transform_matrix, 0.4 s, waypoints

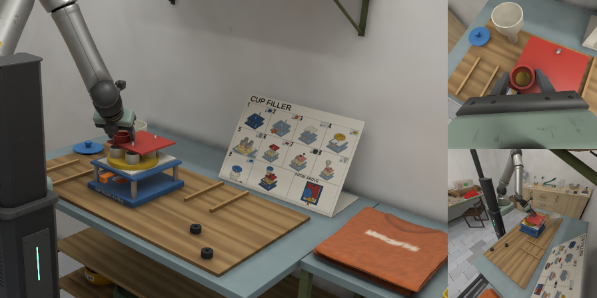R 26 -444 977, 33 -56 -76, -86 -51 0, 58. Base. Camera -1266 688 1590, 58 -73 -35, -77 -64 5
matrix: 0.386 -0.860 0.332 0.026 -0.649 -0.509 -0.565 -0.444 0.655 0.003 -0.755 0.977; gripper: 0.058
base: 0.000 0.000 0.000

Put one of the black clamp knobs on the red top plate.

matrix: 0.364 -0.878 0.312 0.014 -0.663 -0.479 -0.575 -0.428 0.654 0.003 -0.756 1.007
